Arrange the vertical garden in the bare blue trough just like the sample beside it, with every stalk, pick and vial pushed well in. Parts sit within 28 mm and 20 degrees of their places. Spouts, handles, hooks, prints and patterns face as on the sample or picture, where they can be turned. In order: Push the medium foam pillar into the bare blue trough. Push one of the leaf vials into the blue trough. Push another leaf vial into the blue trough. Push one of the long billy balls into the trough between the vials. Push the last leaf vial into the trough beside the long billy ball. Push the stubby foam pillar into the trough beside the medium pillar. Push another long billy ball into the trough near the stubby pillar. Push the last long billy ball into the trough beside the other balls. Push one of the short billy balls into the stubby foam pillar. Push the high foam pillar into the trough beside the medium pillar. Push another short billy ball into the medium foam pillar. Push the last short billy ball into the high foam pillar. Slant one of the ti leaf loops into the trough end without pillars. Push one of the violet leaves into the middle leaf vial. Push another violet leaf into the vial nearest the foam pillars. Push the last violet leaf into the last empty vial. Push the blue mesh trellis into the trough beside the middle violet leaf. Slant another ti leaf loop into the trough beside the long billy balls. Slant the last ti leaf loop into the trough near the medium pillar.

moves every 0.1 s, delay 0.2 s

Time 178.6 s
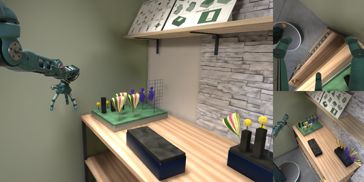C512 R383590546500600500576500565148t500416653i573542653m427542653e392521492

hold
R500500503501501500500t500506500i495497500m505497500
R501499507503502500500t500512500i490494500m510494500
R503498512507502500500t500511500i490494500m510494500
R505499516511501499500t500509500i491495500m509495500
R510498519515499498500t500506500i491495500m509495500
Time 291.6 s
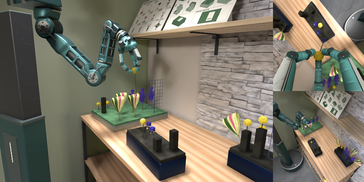C512 R499524469525597493431523568020t500482651i515509651m484509651e447533490

R524522456501506501500i491491494m509494496
R527526459499505499500i491491494m509494496
R526532463499505499500i491491494m509493496
R522539469499504499500i491491494m509493495
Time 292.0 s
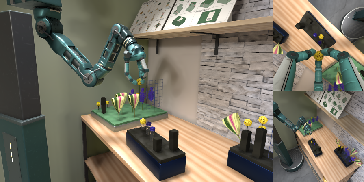C512 R508534450519598494436517575019t500482651i515509651m484509651e446532481

R517543475499504499500i491491494m509493495
R511543484499503499500i491491494m509493495
R506539491i491491494m508493496
R503530497i491491495m508493496
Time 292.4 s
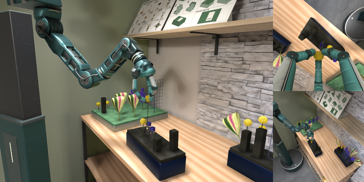C512 R515552439519598493441517579019t500482651i515509651m484509651e442534478

R502521500i491491495m508493496
R501510501i491491494m508493495
R500503500i491490494m508493496
R500500500t500510496i491490494m508493496
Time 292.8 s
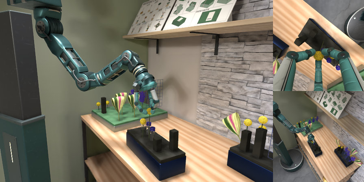C512 R516561438519598492441518579020t500482651i515509651m484509651e439537479

Ri491490494m508493496
Ri491490494m508493496
Ri491490494m508493495
R500503500i491490494m508493495
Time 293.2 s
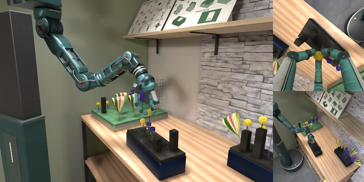C512 R516561438519598492441518578019t500483652i515509651m484510651e439537479

R499509500500501500500i491490494m508493495
R499513500i491490494m508493496
R500514501i491490494m508493496
R500515501i491490494m508493496
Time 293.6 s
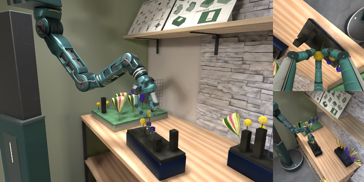C512 R516565438519598492441518579019t500483652i515509651m484509651e438538480

R500516500t500507497i495493497m504496499
R500517500i495493497m504496499
R499519500t500508496i493492495m505495497
R500519500t500509496i492491495m507494496
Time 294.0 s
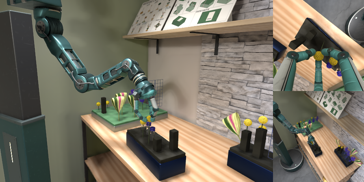C512 R516571438519598492441518579020t500483652i515509651m483510652e437539481

R500518500t500510495i491490494m509493495
R499514500i491490494m509493495
Ri491490494m509493495
Ri491490495m508493496
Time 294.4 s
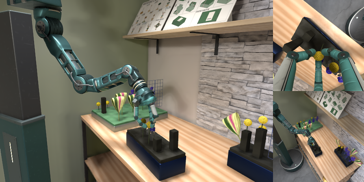C512 R516577438520598492441518579019t500483651i515509651m483510651e435540481

R500501500i491490495m508493496
Ri491490495m508493496
Rt500505498i495495497m504496498
R500499500t500499500i499500500m501500500
R500498500i501500500m499500500
R500497500t500499500i501501500m499501500
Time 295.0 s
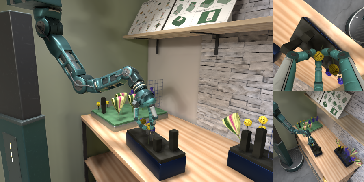C512 R515578438519598492441518579021t500482652i516509651m483510652e435541481

R500493499t500499500i502501500m498501500
R500486500t500498499i502501499m498501499
R500479501t500491500i507504500m492504500
R499474503t500490501i507504501
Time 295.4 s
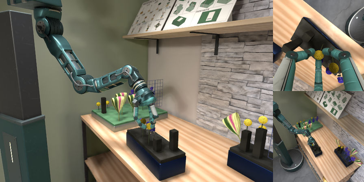C512 R516575438519598492441518579026t500480652i518510651m480511652e436540481

R494472510500498500500i506504501m495503501
R487472522499496499500
R481473534499494499500
R477473542499492499500t500499500
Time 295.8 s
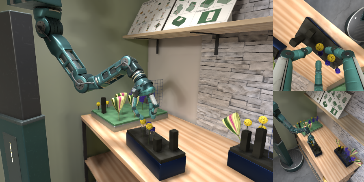C512 R513563442520598492439519577043t500471652i525515652m474515652e436540482

R476475546499490499500
R477478548499490499500
R481481550499489499500
R484483552499489499500
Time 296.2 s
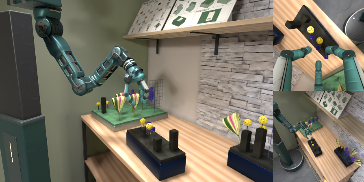C512 R504553461524597492431522568044t500470652i526515652m474515652e430545490

R486486555499488499500
R488489556499488499500
R491491557498488499500
R493493557498488499500
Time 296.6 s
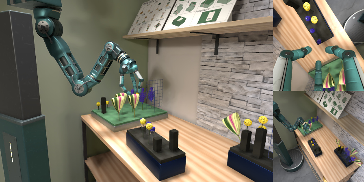C512 R498546484527596494421526555044t500470652i526515652m474515652e427548499

R495495557499487499500
R496496556499487499500
R497497557499488498500
R498498557499488498500
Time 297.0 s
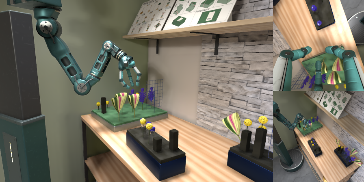C512 R495544508530595497413529539044t500470652i526515652m474515652e426548509

R498500557499488498500
R499501557499488498500
R500502557499488498500
R501504557499488498500
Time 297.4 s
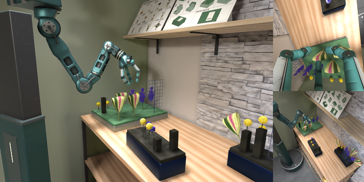C512 R495544532533594500408532523044t500470652i526515652m474515652e424547518

R502505557499489498500
R503506557499489498500
R503508557499489498500
R504509556499489498500
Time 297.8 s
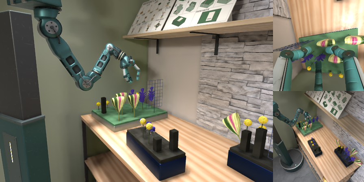C512 R496546556535594503407535507044t500470652i526515652m474515652e423545527

R505511555499489499500
R507512555499490499500
R507515555499490498500
R507517554499491498500
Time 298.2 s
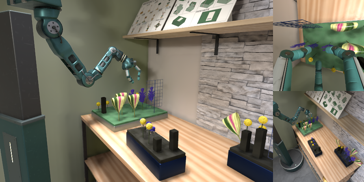C512 R498550580536593506407537492044t500470652i526515652m474515652e423541536

R507520552500491498500
R506524548500492498500
R505528540500493499500
R504528529500495499500
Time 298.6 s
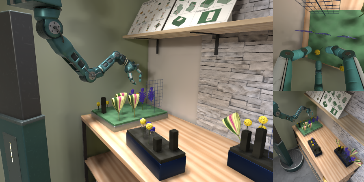C512 R501559602537592509410538479044t500470652i526515652m474515652e424535545

R503525518
R501520508501499500500
R501512502
hold
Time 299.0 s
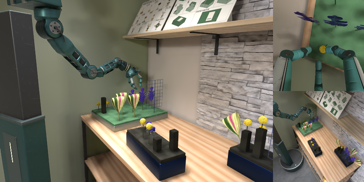C512 R501569611537592511411539475044t500470652i526515652m474515652e425532549

hold
hold
hold
R500507500t500502500i498499500m502499500
R500514500t500505498i494496498m507496498
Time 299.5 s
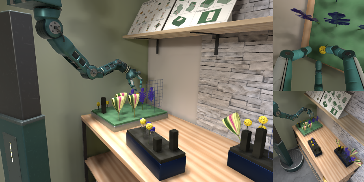C512 R502570611537592511411539475044t500470652i526515652m474515652e425533548

R500520499t500502500i499499500m502499500
R500521499t500505499i494497498m506497498
R500521500t500499501i502501501m498501501
R500517500t500498501
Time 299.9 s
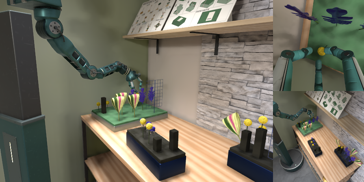C512 R502576611537592511411539475036t500473652i522513651m477513652e424533548

R500510500
hold
hold
hold
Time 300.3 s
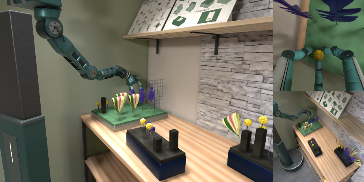C512 R502582611537592511411539475039t500472653i524514652m476514652e424533548

Rt500505500i496498500m505497500
Ri492495500m509495500
Rt500506500i496498500m504498500
Rt500505500i496498500m505497500
Rt500503500i499499500m501499500
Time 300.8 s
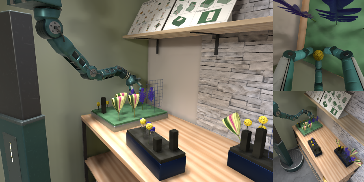C512 R502582611537592511411539475028t500476653i519511652m481511653e424533548

Rt500503498i495497498m506497497
Rt500506497i491495496m510494495
Rt500509496i488493494m513492493
R500496500
R500489500t500506497i491495495m510494495
R500481500i492495496m509495496
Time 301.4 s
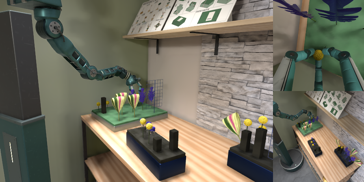C512 R502582611537592511411539475023t500480652i517510652m483510652e424533548

R500477500
R500472500t500506497i490494495m510494495
R500469499t500507497i489494495m512493494
R500464497500501500500t500508496i488493494m513492493
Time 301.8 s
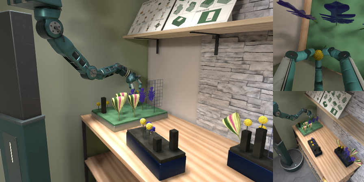C512 R502575611537592511411539475023t500480652i517510652m483510652e425533548

R501458494500502500500t500507497i490494495m511494495
R503452488500504500500t500505498i493495496m508495496
R503449481499507500500
R504451473499508500500i492495496m509495496
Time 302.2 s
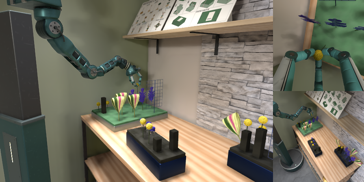C512 R502558609538592511411539477022t500480651i517510651m484509652e426531549

R504455466500509500500t500507497i491494495m510494495
R504462459500510500500t500508497i489493495m511493494
R505469453499510500500m512493494
R505476449499510500500
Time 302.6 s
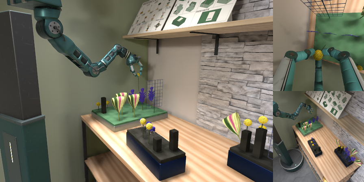C512 R503538597539592506409540488021t500481651i516509651m484509652e430529549

R504483446499510501500i489493494
R504488444499511501500i489493494
R504491443500511500500
R503493444500511500500
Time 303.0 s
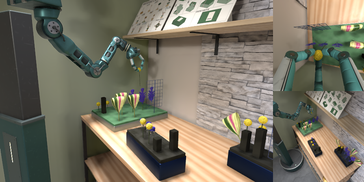C512 R505529575539592500408539501021t500481651i516509651m484509652e434531543

R502496443499511500500
R501498443499511500500
R501500443499512500500
R501502443499512500500
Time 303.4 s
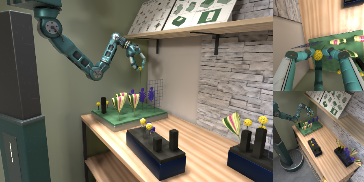C512 R506526551539592494409540515020t500481651i516509651m484509652e436534533

R500504443500511501500
R499506444500511501500
R498507444499511500500
R498510444499511500500
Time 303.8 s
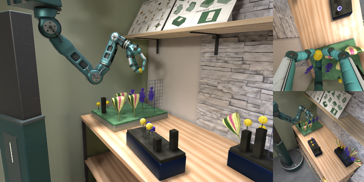C512 R506527526537592488413539530020t500481651i516509651m484509652e438538522

R498512445500511500500
R497515446500511500500
R497518446499511500500
R497521447499510500500
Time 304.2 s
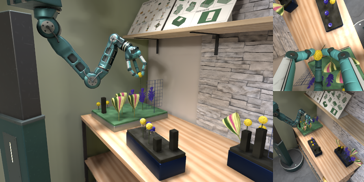C512 R505532503535592482419539544020t500481651i516509651m484509652e436542511

R496524449500510500500
R496528452500509500500i490492494m511492494
R496533455499508500500i490492494m511492494
R496535462499507500500i490492494m511492494
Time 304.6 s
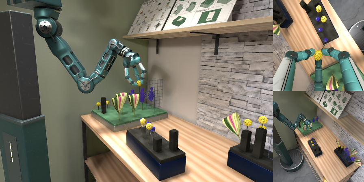C512 R504542480531592477426538555020t500481651i516509651m484509652e429547501

R497535472500506499500i490492495m511492494
R498531483500504499500i490492495m511492494
R499525492499502500500i490492495m511492494
R500515498i490492494m511492494
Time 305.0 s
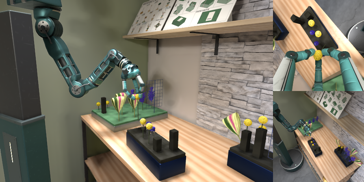C512 R502556466529592475432539562020t500481651i516509651m484509652e421551497

R500507500i490492494m511492494
Ri490492494m511492494
Ri490492494m511492494
Ri490492494m511492494
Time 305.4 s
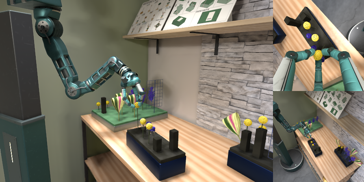C512 R502562464529592473432539562020t500481651i516509651m484509652e418552497

R500502500i490492494m511492494
R500508501i490492494m511492494
R499513501i490492494m511492494
R499515500i490492494m511492494
R500515500i490492495m511492494
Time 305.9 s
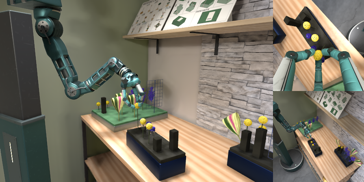C512 R502564464529592473432539562020t500481651i516509651m484509652e417552497

R500515500i490492495m511492494
R500517500i490492494m511492494
R499519500i491492495m510492495
R500518500t500509496i493493496m504495498
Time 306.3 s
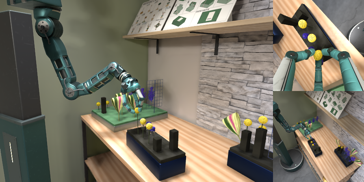C512 R502570464529592473432540562018t500480652i514508651m486508651e414553498

R500516500t500502500i499499501
R500512500
Rm501499500
R500501500m500500501
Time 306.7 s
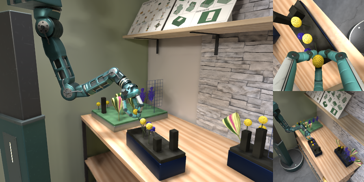C512 R502577464529592473432539562003t500488649i508504648m493504648e412554498

Rt500497502i504502502m496502503
Rt500498502
Rt500500501i501500501m500500501
Rt500503499i496498499m505497498
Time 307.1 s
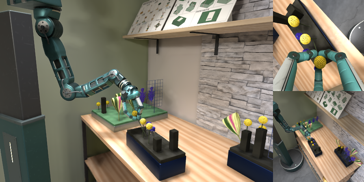C512 R502578464529592473432539562006t500486650i509505649m491505650e412554498

Rt500502501i500500502m501500502
Ri504502502m496502502
Rt500502502
Rt500504501
